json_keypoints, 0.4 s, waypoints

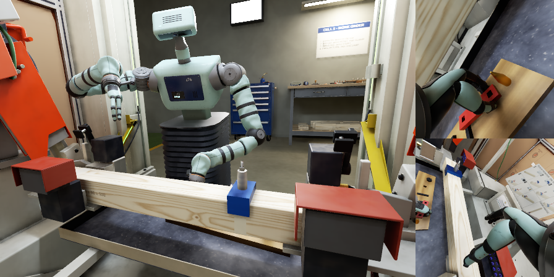R 527 -112 798, -1 0 -100, 82 58 -1, 81, tips 13 -10 103, 18 89 104, 3 90 105. L 472 114 411, 3 8 -100, -95 31 0, 26, tips 13 -19 104, 18 -57 105, 3 -58 105. Base. Camera 1166 414 870, -93 -29 -21, -28 96 -4
{"right": {"points": [527.4, -111.5, 918.1, 485.6, -141.0, 798.5, 567.8, -83.0, 797.8], "thumb": [12.6, -10.4, 103.3], "index": [17.8, 89.0, 104.3], "middle": [3.4, 89.7, 105.3]}, "left": {"points": [468.0, 104.5, 530.3, 449.9, 121.0, 410.6, 493.4, 106.8, 410.9], "thumb": [12.8, -19.0, 104.3], "index": [17.8, -56.9, 105.4], "middle": [3.2, -57.8, 105.2]}, "base": [0.0, 0.0, 0.000]}

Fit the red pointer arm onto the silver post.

{"right": {"points": [527.4, -111.5, 918.2, 485.5, -141.0, 798.5, 567.7, -83.0, 797.8], "thumb": [12.6, -10.3, 103.3]}, "left": {"points": [468.6, 104.4, 533.6, 459.2, 118.0, 414.0, 485.2, 109.5, 414.1], "thumb": [15.0, -48.4, 93.9], "index": [17.4, -38.3, 98.1], "middle": [3.5, -47.0, 101.0]}}
